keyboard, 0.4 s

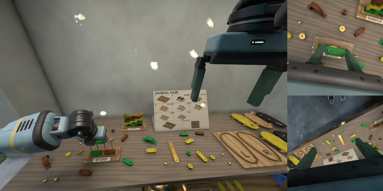R 178 96 191, 0 100 0, -99 0 16, 110. L -231 423 349, -3 91 40, 100 0 8, 58. Base. Camera 547, 0 43 90, 100 0 0

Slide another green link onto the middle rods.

L> f4 x10
